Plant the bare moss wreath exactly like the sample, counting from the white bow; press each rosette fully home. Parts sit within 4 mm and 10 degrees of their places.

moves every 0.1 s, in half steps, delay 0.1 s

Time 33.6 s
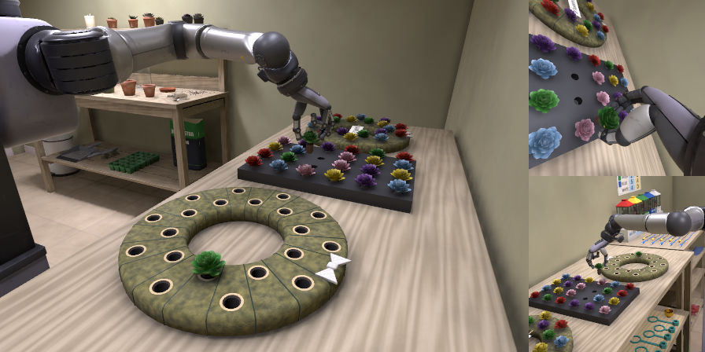C524 R530552418501600501598499522039t513511604i520563605m505563605r492534551e452503456

R440512352t500508500i500496500e587490441
R444518361t500509499i500496499r500501499e591496430
R452522378m500496499e584500428
R461518398498498500500t500508499e572504430
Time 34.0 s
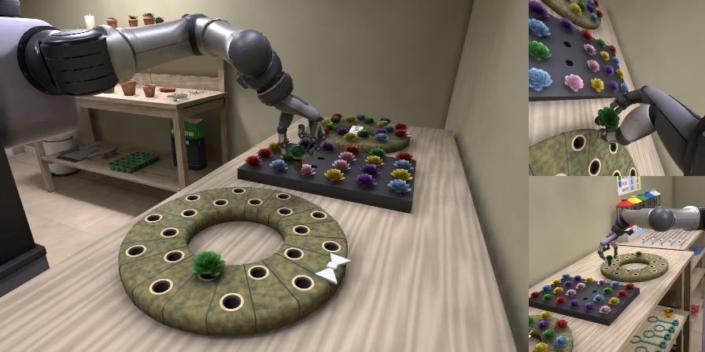C524 R520552392501600501597499522038t513512605i520562606m506562605r492535550e466500447

R468510423r500500499e554502441
R477504446t500506500e539504454
R485504471t500505500i500497500r500499500
R493506487r500500501
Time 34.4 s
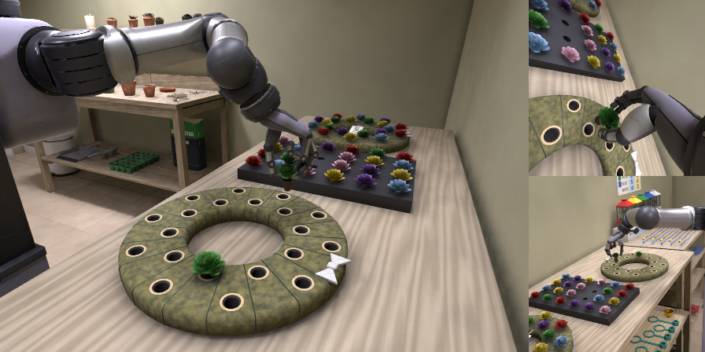C524 R513555374501600500597499523037t513512604i520562605m506562605r492536548e476500437

Ri500498500
Rm500497500r500500501
R498500500
hold
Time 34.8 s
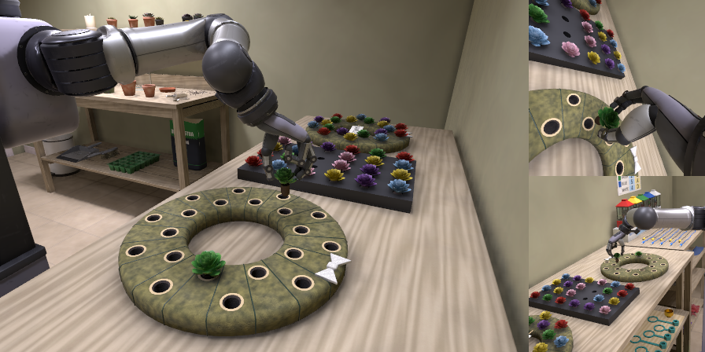C524 R513556372500600500597500523037t513512605i520562605m506561605r492535549e478501435

hold
hold
hold
R498498502
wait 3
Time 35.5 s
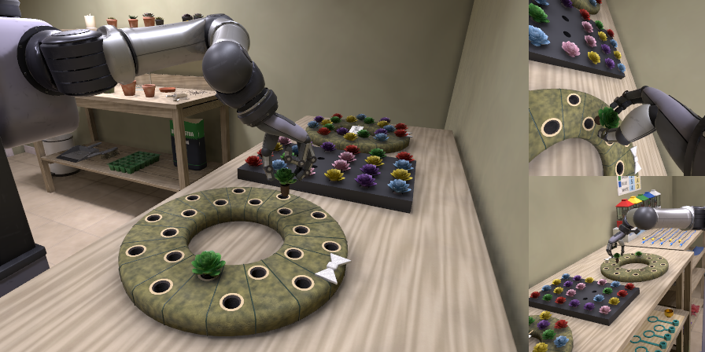C524 R513556372500600500597500523036t513512605i520562605m506561606r492535550e478501435

R502518502
R504536501
R504550501
R502552500
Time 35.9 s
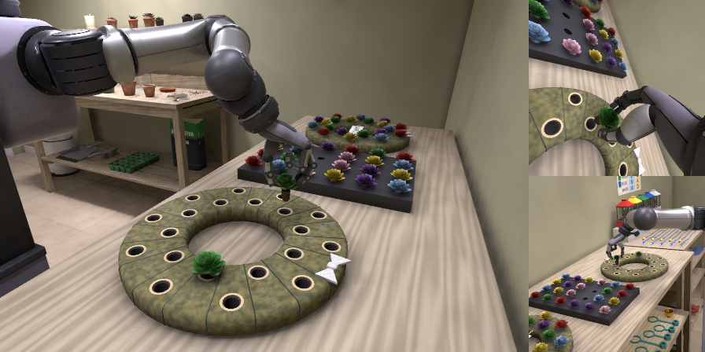C524 R513560372500600500597500523036t513512605i520562605m506561606r492535550e478501435

R498546500t501505499m499497499
R496538501
R498528500
R500520502
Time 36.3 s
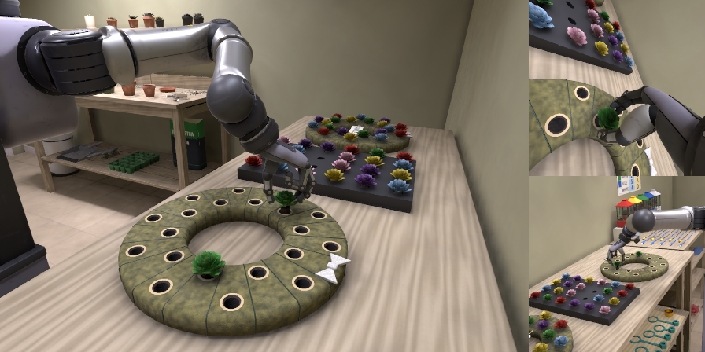C524 R513568372500600500597500523039t513510604i520562605m505561605r492535550e479504434

hold
hold
R498500500
Rt501509500
Rt501510499
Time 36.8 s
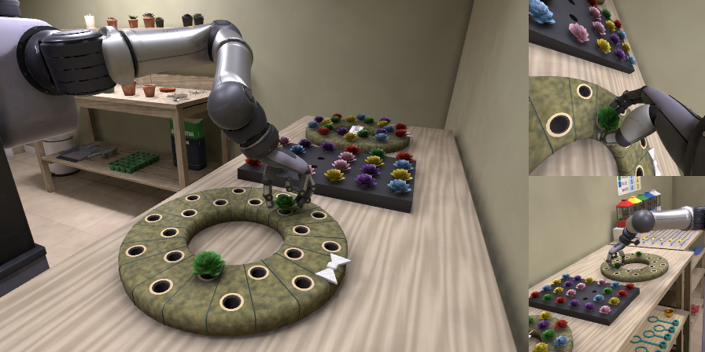C524 R514570372500600500597500523041t513509604i520563605m505562605r492535550e480504433

Rt501508500m500497500
Rt500503500i500499500m500499500
R498498500t500499500i500501500m500501500
Rt500498500i500502500m500502500
R498496500t500497500i500503500m500503500
R498494500t500496500i500504500m500504500
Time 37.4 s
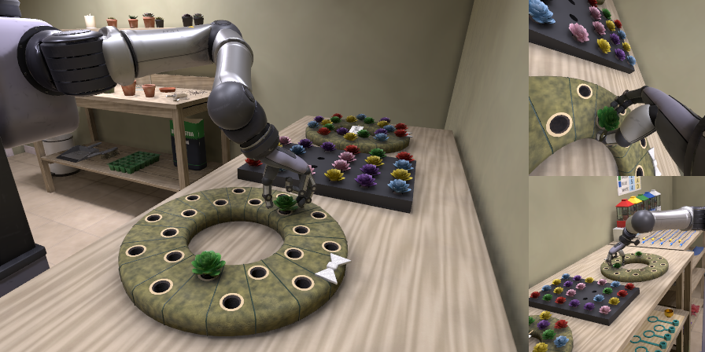C524 R514570372500600500597500523045t513507604i521565606m505564606r492535550e480504433

R498490500t500493500i500510500m500511500r500499503
R498480500t500497500r500499504e498500500
R498470500r500499504e495498507
R499452504t500501500m500502499r500500503
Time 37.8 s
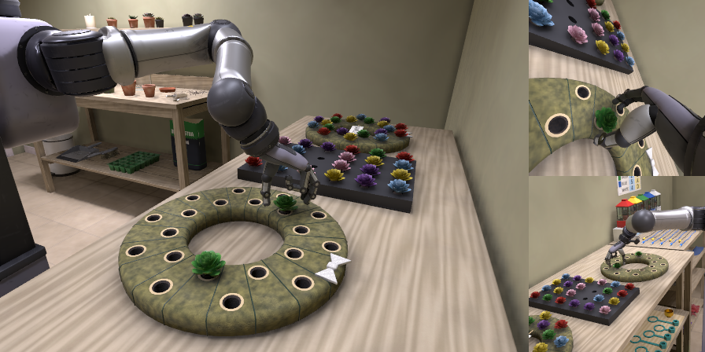C524 R514568372500600500597500523060t513502604i521574606m505574606r492534553e480504434

R503434512r500500502
R511420530i499500500
R521414555502498500500t500501500
R533428591502496500500e438484561
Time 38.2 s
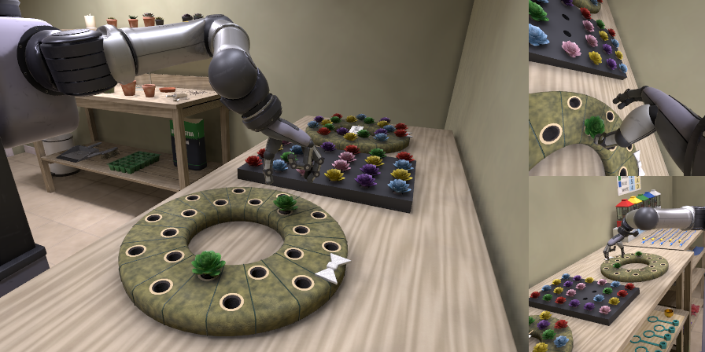C524 R515557375500600500597500523060t513503604i520575606m505575605r492534555e477501436

R546448621500494500500e424496571
R554472641500492500500e418510572
R559486651500492500500e421514561
R559496651500492500500e431516548
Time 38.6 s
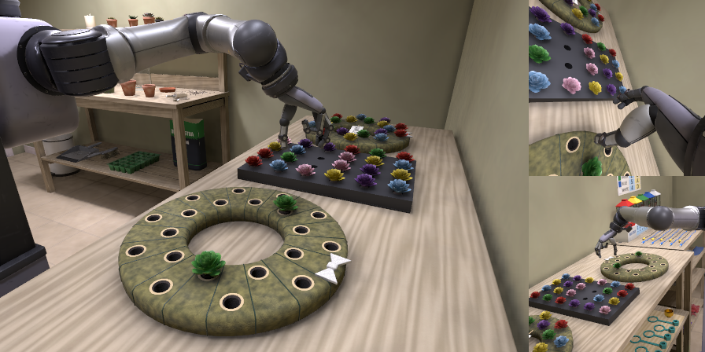C524 R523548395500600500596500527059t513503604i520575606m505575605r492534555e465499448

R557498653500492498500e439516538
R557500653500492498500e449516530
R557502651502492498500e464518521
R556520647502492500500e480526513
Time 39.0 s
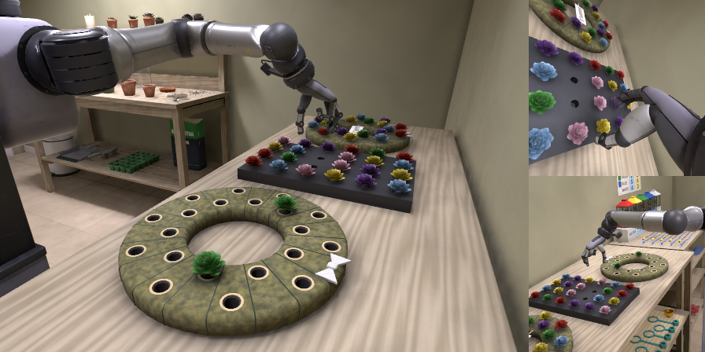C524 R533548422500600500595500531059t513503604i520575606m505575605r492534555e453502455

R554540641502494500500e492534508
R550560630500494500500e503544503
R545570619500494498500e508548500
R539562602502494498500e516544496
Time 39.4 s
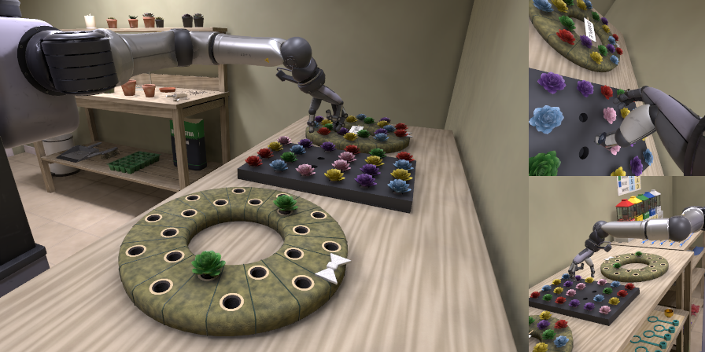C524 R543555446500600500594500535059t513503604i520575606m505575605r492534555e451507457

R534550587
R525530566502496500500
R519516547
R510508526
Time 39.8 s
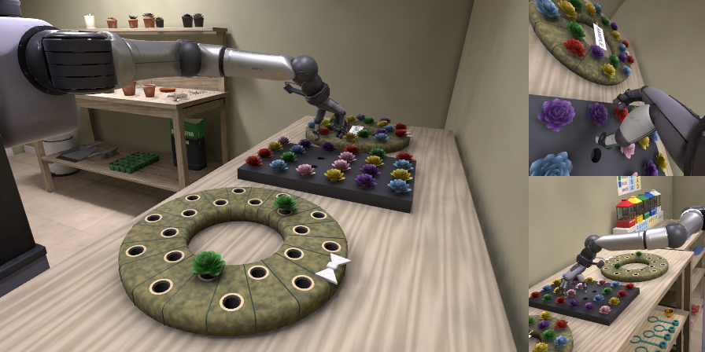C524 R548563460500600500593500537059t513503604i520575606m505575605r492534555e454513456

R503506512
hold
R498500498
hold
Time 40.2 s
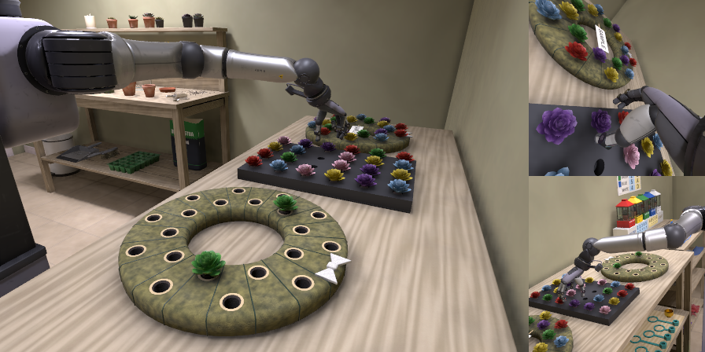C524 R550565463500600500593500538059t513503604i520575606m505575605r492534555e455514455

hold
hold
hold
R497496497
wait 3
R498520498t500505500i500497500m500496500
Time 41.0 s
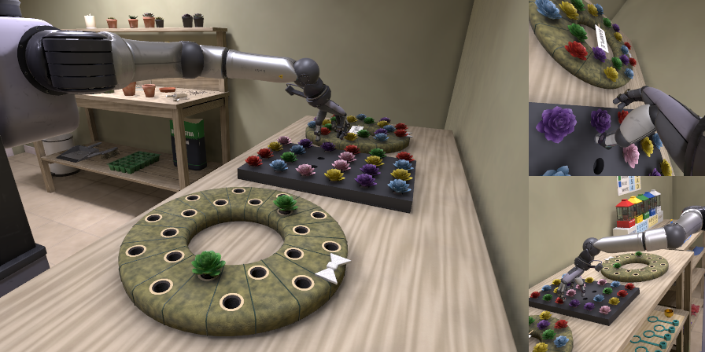C524 R550565463500600500593500538059t513503604i520575606m505575605r492534555e455514455

R496538499t500506500i500496500m500495500
R496540499t500506500m500495500
Rt500505500i500496500m500495500
R498506500t500505500i500496500m500495500
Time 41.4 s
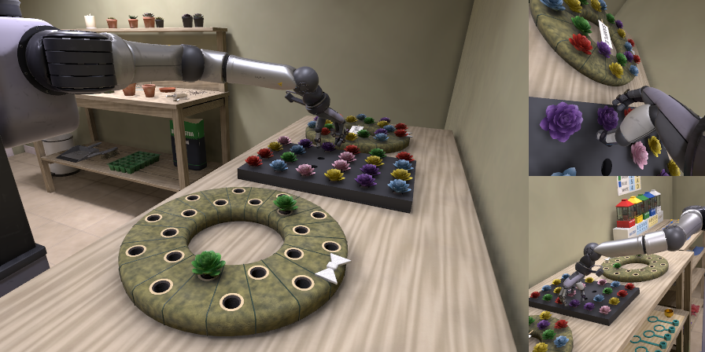C524 R550571463500600500593500538049t513509604i520572606m505570605r492534555e455516455

Ri500496500m500495500
Rt500499500i500496500m500495500
Ri500495500m500501500
hold
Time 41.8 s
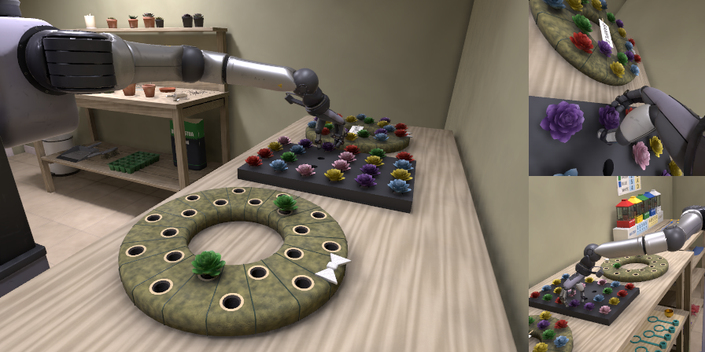C524 R550571463500600500593500538044t513510604i520567606m505566605r492534555e455517455

R496496499t500503500i500499500m500499500
R496480499t500508500i500498500m500496500r500500499e494500501
R495460497i500497499m500495499r500500497
R496434491500502498500t500508499i500495499m500495499
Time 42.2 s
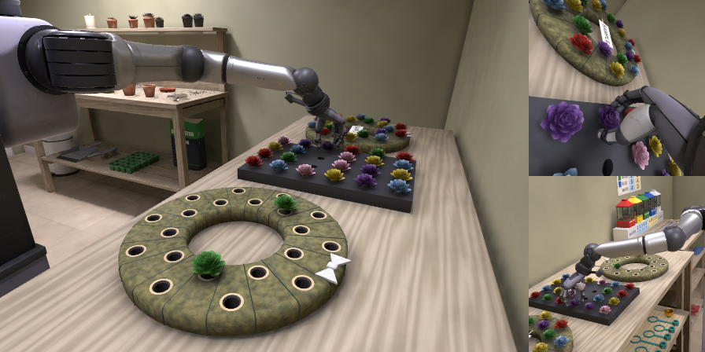C524 R549570463500600500593500538042t513511604i520566606m505566605r492534555e455517455

R495418479500506500500
R490410447500514500500r500500498e489454505
R482416412500522500500r500500498e487462505
R475438372500530500500r500500498e490468502
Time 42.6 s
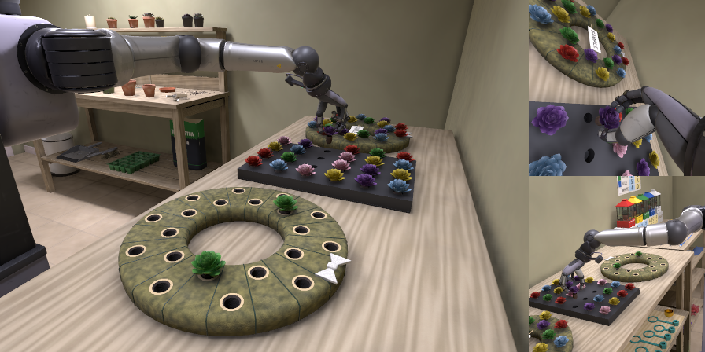C524 R549557458500600500594500533040t513512604i520565605m505565605r492534551e454511456

R470464349500536500500e494480501
R465486334500540500500r500501498e503488497
R462496330500540500500e513492493
R460498331500540500500e526494486
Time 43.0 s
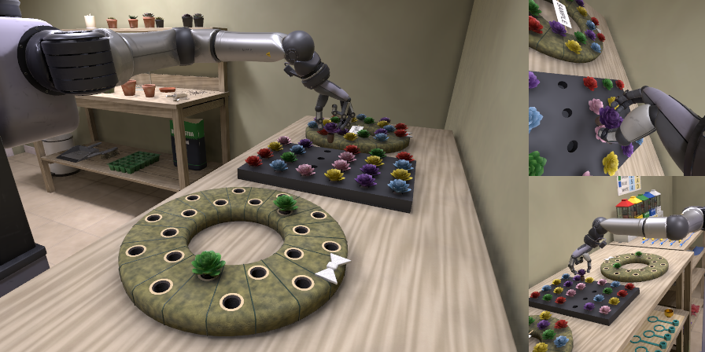C524 R544550432501600501599499513039t513513604i520564605m505564605r492535549e453506456

R458498331498540500500t500507500i499496500m500496500r500501499e533496482
R454498334498542500500e540494477
R448498335498542500500e543494474
R445498336500542500500e552492466
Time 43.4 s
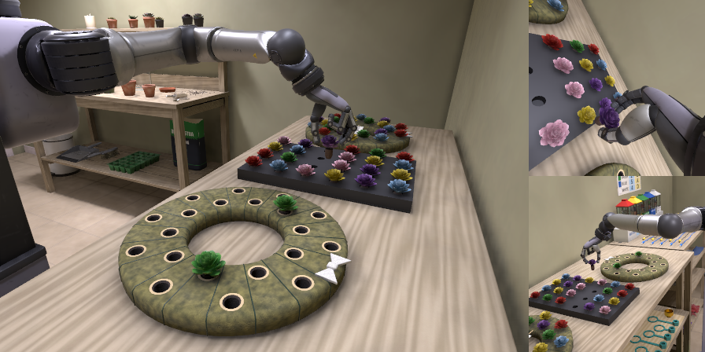C524 R537550403501600500599499488038t513513605i519564605m505564606r492536548e457505454

R439498339500540500500t501506499e558496458
R435498340500540500500m500497499e563496451
R430500344498540500500t500507499e563496445
R424502345498542500500e566498436
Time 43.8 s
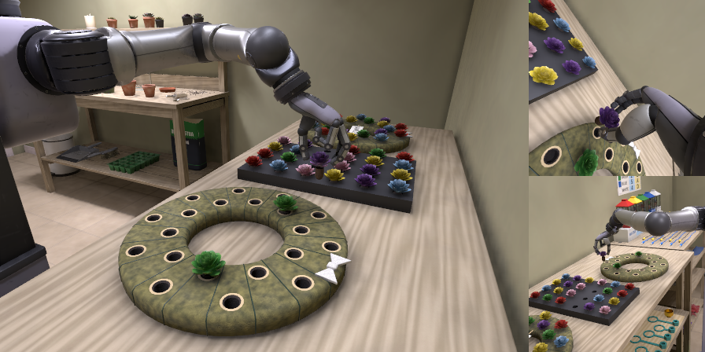C524 R527550375501600501594499465037t513513604i519564605m505563605r492536548e467504447

R419506350498542500500m500497499e567500423
R416512357500540500500e566502420
R418518365500538500500e562502412
R425520384500532500500e553506416
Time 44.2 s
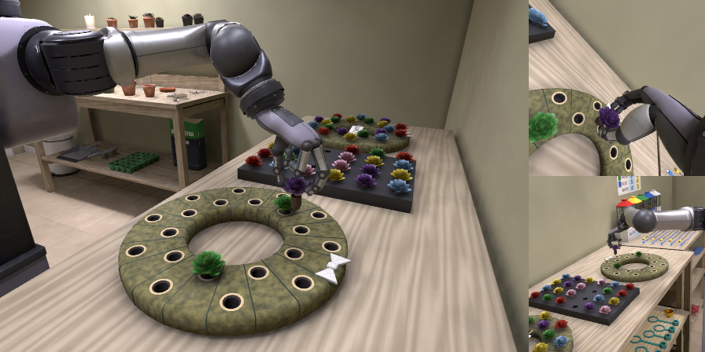C524 R515552352501600500584499446037t513514604i519563605m505563605r492536548e478504435

R433516402498528500500
R449508429498522500500
R462504451498516500500
R478504474
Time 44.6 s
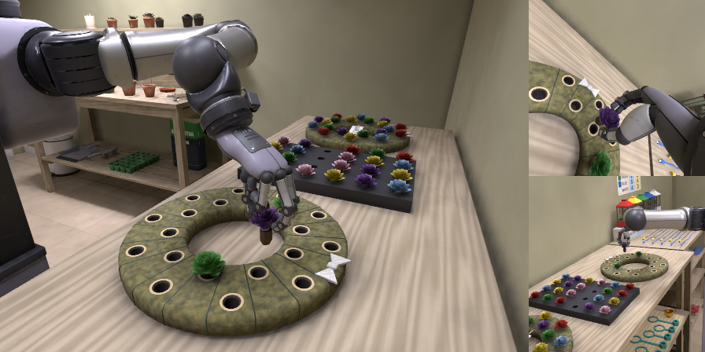C524 R504555334501600500573499432036t513514604i519563605m505563605r492536548e486504422

R489506488
hold
hold
Rt500507499i500496499m500496499
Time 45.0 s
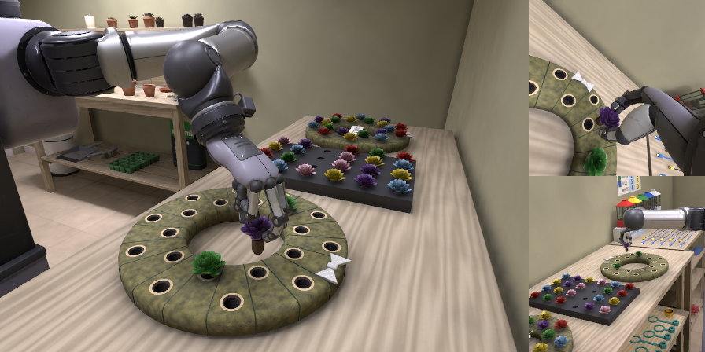C524 R501556330501600500570499429036t513514604i519563605m505563605r492536548e488505419

hold
hold
hold
R498500502t500506500
R499500504t500505500i500498500m500497500r500500501
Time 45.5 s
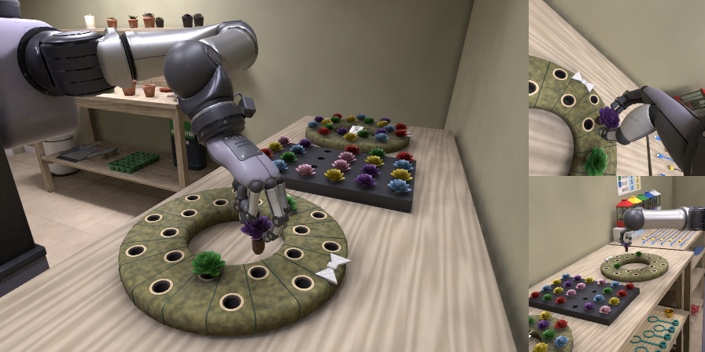C524 R501556330501600499570499429036t513514604i519563605m505562605r492536548e488505419

hold
Rr500499501
Rr500499501
hold
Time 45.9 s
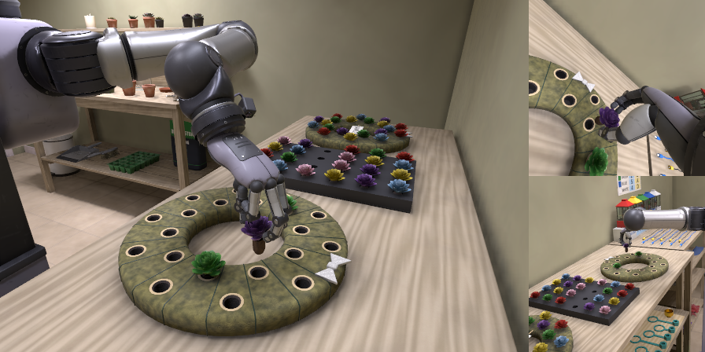C524 R501556331501600499570499429036t513514605i519563605m505562606r492535549e488505419

hold
R498516498
R497536497
R497550497
R500552498
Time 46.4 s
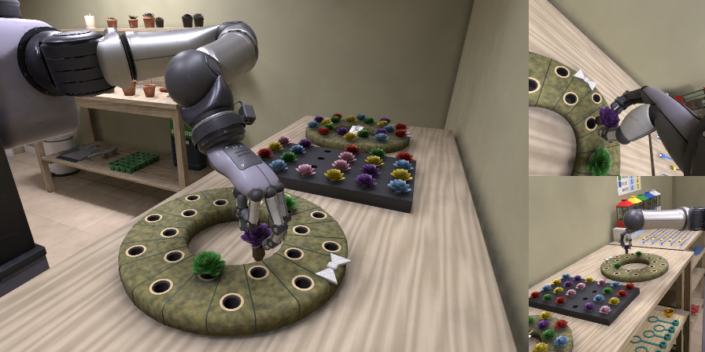C524 R501560331501600500571499429036t513514605i520563605m505562606r492535550e488505418

R498546500
R498538502
R498528502
R498520502
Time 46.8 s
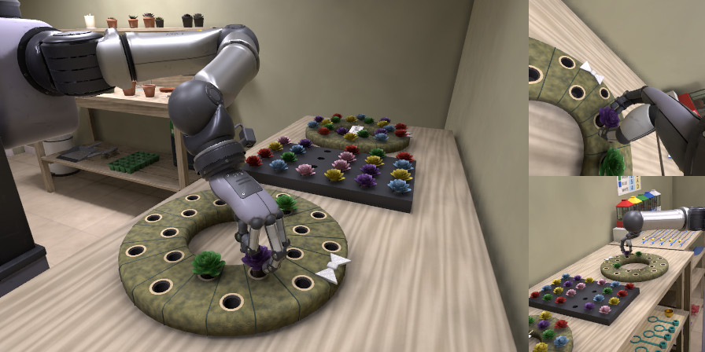C524 R501568330501600499571499429036t513514605i520563605m505562606r492535550e489507417

hold
hold
R498502500t501507499i500497500m500496499
Rt501508499i500496500
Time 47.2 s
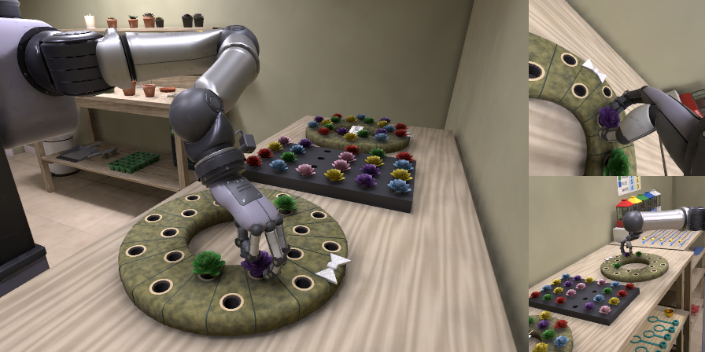C524 R501569330501600499570499429038t513513605i520564605m505563606r492535550e489507417

Rt501509499r500501499
Rt500507499i500496499m500496499
R498500500t500503500i500498500m500498500r500499500
Rt499500500i499500500m500501500r500499501
R498498500t500499500i499502500m500502500
R498496502t500498500i499503500m500503500
R498494500t500497500i500504500m500504500
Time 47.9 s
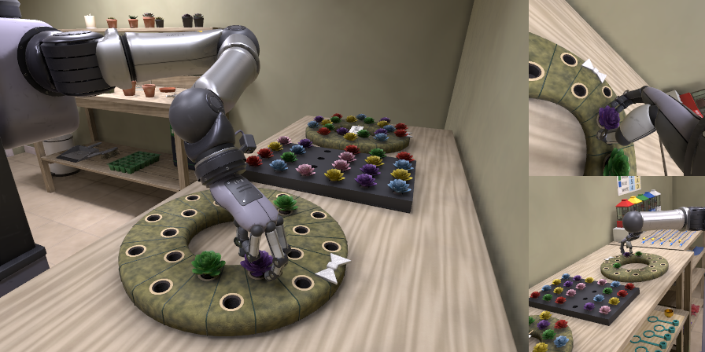C524 R501569330501600499571499429044t513509605i520566606m505566606r492535550e489507416

R498490500t500492500i500509500m500509500r500500502
R498482500t500494500r500499504
R498470502t499497500r500499504
R501450506r500500503
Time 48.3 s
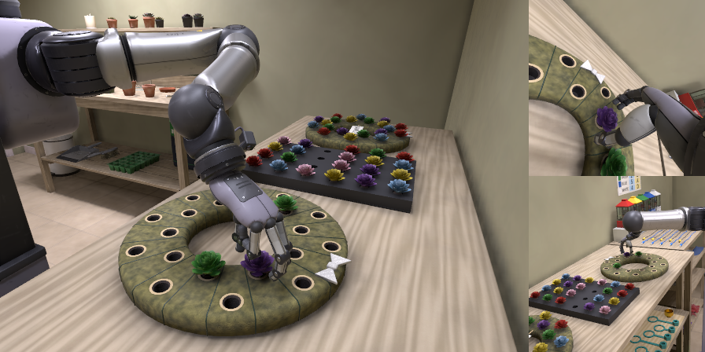C524 R501568330501600499570499429059t513503605i520575606m505575606r492534552e489507417

R507432513500496500500r500500502
R520418532500488500500
R535416556500478500500e477484550
R555432590500466500500e466490565
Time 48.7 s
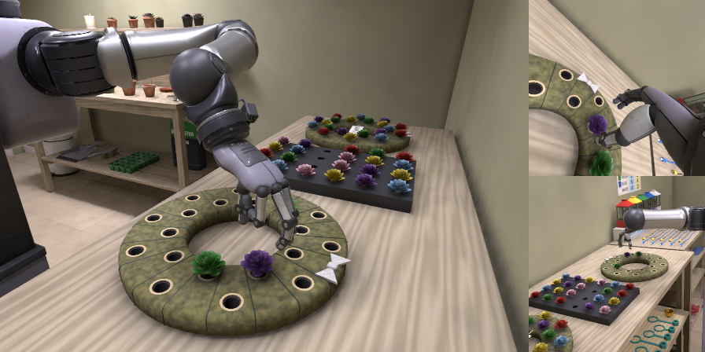C524 R503556333501600499573499432060t512503605i520576606m505576606r492534555e487504420

R572454617500458500500e454494580
R576478639500452500500e445498584
R575490649500450500500e438496582
R565498653502448500500e436500578
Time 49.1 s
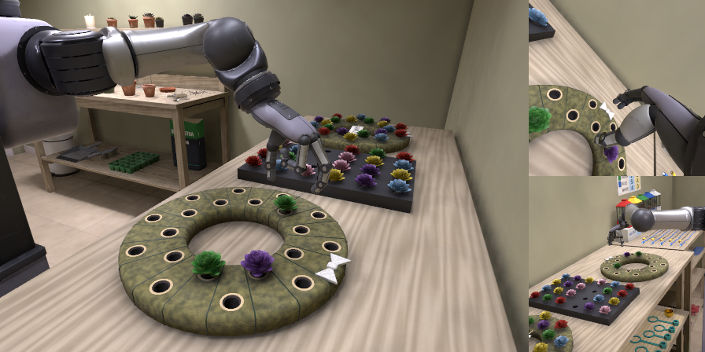C524 R515549353500600499588499452060t512503605i520576606m505576606r492534555e480503433

R560498657502448500500e434502570
R550498659502448500500e434504562
R542498661500448500500e429500559
R533498663500448500500e430502553
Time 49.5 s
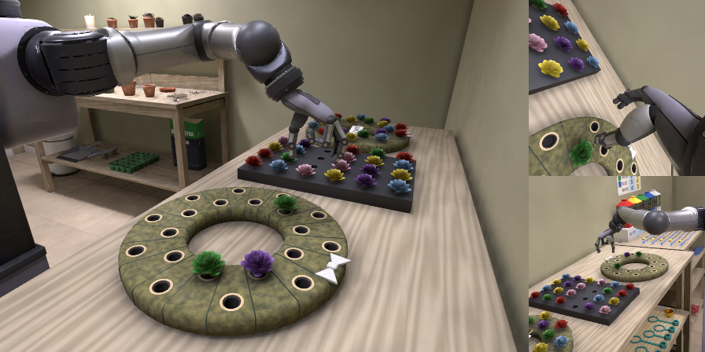C524 R526549380500600500598500481060t512503605i520576606m505576606r492534555e468503446

R525498665500446500500e429504549
R515498667502446500500e433504540
R509502666502448500500i500499500e434506535
R502516664502450500500e439514530
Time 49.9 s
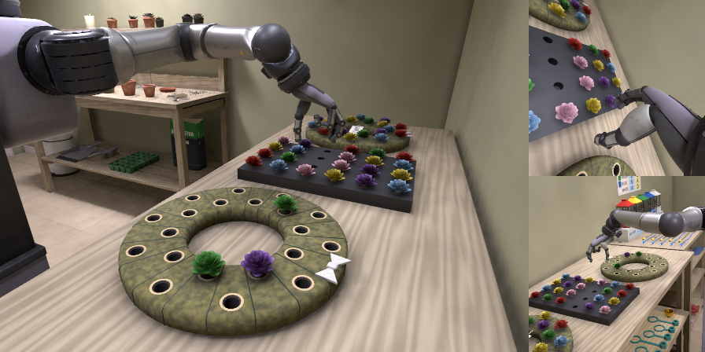C524 R530549409500600500599500513060t512503605i520576606m505576606r492534555e456504454

R495532659502450500500e441518528
R488554648500454500500e450530522
R485564635502458500500e457536518
R485562614502464500500
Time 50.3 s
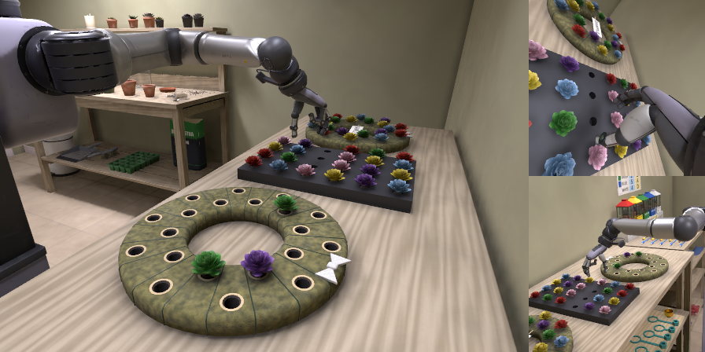C524 R530554433500600500593500538059t512503605i520575606m505576606r492534555e446507459

R485550598502468500500
R486532575500476500500
R488514556500482498500
R491508531
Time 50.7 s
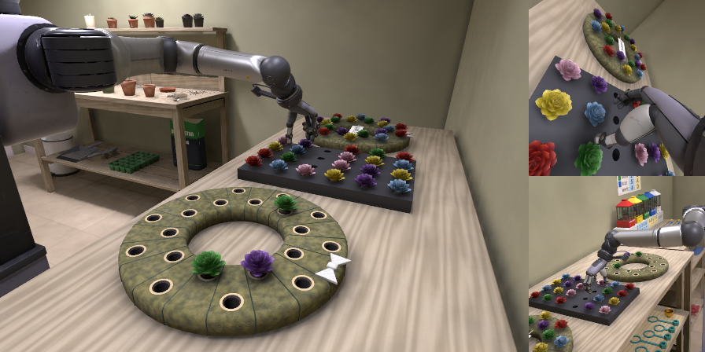C524 R528564452500600500583500556059t512503605i520575606m505576606r492534555e441512461

R495506513
hold
hold
hold
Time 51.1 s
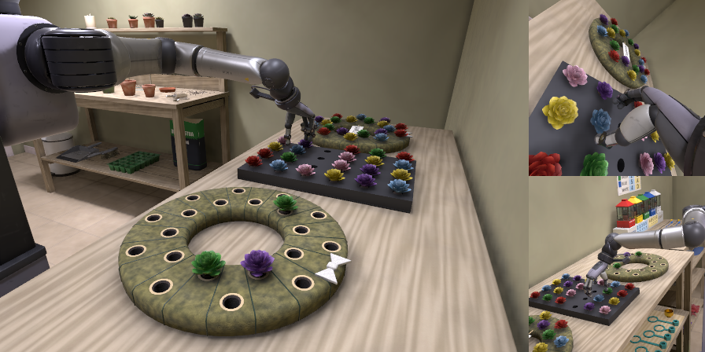C524 R527565455501600500581499559059t512503605i520575606m505576606r492534555e439512461

R498498498
hold
hold
R495498497
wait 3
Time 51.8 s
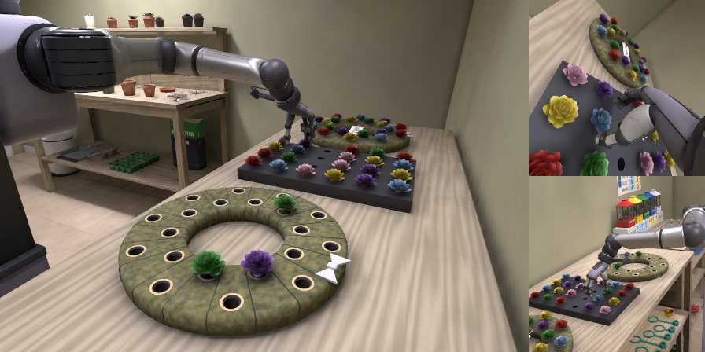C524 R527565455501600500581499559059t512503605i520575606m505576606r492534555e439512461

R498516500t500503500i500498500m500496500
R498532502t500504500i500497500
R498536500m500495500
R498524500t500504500i500497500m500495500
R498512500i500497500m500494500
